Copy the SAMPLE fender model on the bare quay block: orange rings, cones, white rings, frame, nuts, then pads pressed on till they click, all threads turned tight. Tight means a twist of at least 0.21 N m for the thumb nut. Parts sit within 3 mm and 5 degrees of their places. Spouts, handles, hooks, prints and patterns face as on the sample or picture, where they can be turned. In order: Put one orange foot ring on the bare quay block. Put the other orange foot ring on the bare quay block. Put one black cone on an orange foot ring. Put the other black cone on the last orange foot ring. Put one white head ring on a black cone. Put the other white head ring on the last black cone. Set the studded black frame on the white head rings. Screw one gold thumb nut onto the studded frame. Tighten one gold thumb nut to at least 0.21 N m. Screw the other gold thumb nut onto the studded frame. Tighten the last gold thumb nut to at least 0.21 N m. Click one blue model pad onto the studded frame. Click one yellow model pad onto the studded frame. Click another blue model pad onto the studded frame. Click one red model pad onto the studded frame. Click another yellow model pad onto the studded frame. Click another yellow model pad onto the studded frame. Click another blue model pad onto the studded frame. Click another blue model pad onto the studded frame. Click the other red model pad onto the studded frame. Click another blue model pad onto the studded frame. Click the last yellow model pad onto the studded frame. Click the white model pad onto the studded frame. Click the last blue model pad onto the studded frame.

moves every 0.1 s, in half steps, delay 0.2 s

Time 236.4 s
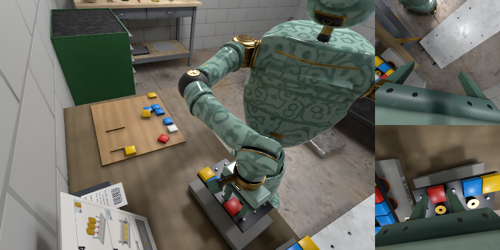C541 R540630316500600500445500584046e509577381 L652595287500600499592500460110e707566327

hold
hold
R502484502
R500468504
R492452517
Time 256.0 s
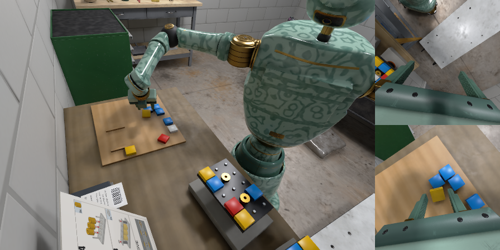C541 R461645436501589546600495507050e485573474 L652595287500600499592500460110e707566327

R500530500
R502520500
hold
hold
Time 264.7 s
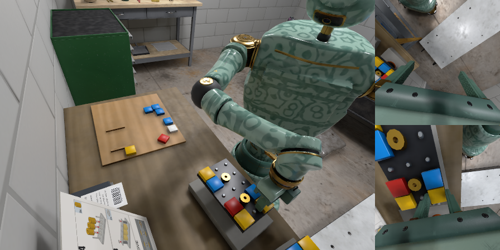C541 R562630318500600500584500554037e519579375 L652595287500600499592500460110e707567327

hold
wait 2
R500498500500500500510
R500500500500500500509
hold
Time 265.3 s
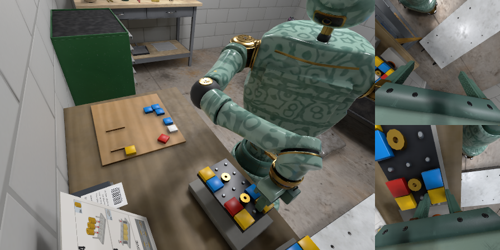C541 R562630318500600500584500554037e519579375 L652595287500600499592500460110e707566327

hold
hold
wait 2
R502484502
R500468504
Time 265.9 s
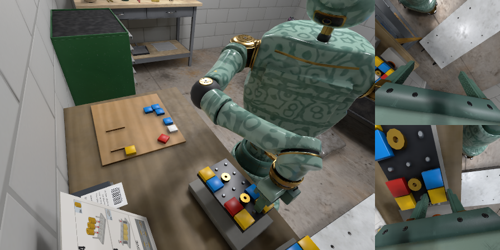C541 R562631318500600500584500554046e519579375 L652595287500600500592500460110e707566327

R490452517
R476446536
R459458558
R445476578500502500504
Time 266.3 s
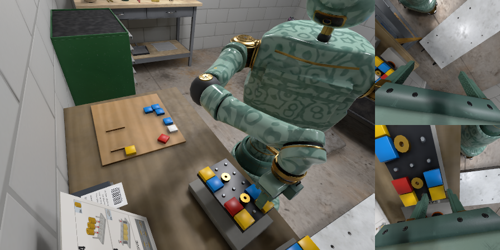C541 R559622321500600500584500554046e514573377 L652595287500600500592500460110e707566327

R438492588e422498568
R438502590500502500500e425506574
R440512590502504500500e431510579
R440516590
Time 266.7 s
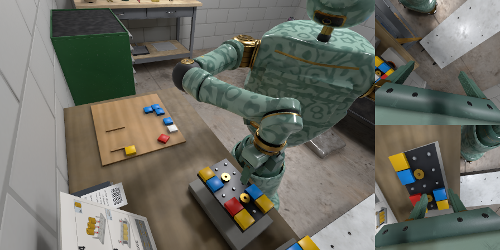C541 R547619339500600499585500553050e498571391 L652595287500600500592500460110e707566327

R438516590502502500500
R437516592502502500500
R437516592502504500500
R440516590
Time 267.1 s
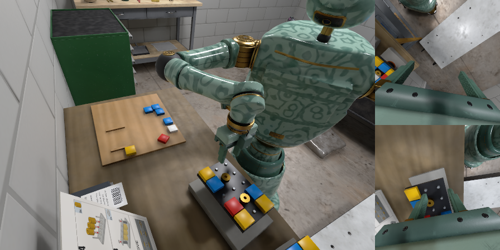C541 R534622357500600499586500551050e486573410 L652595287500600500592500460110e707567327

R440516590502502500500
R440516590502504500500
R440518590
R438518590502502500500
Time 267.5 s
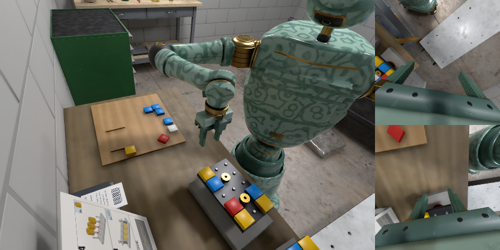C541 R522625376500600499587500549050e479575434 L652595287500600500592500460110e707567327

R438516590500504500500
R440516590
R440516590502502500500
R440516588502504500500
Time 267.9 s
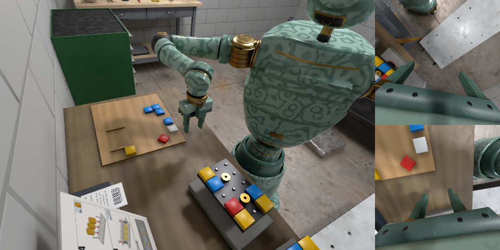C541 R510629393501600499588500547050e481572463 L652595287500600500592500460110e707567327

R440514588
R440514588500502502500
R440516588500502502500e559482585
R440516588500504500500e560490575
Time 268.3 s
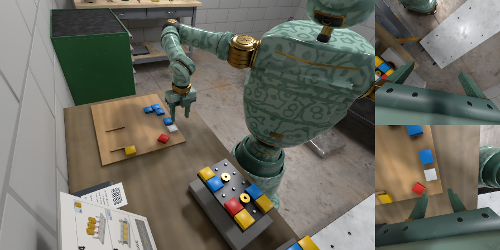C541 R497632412500600500589500545050e492566486 L652595287500600500592500460110e707567327

R440518588e557494563
R440520586502502500500e550496552
R447522575e538502537
R459526560
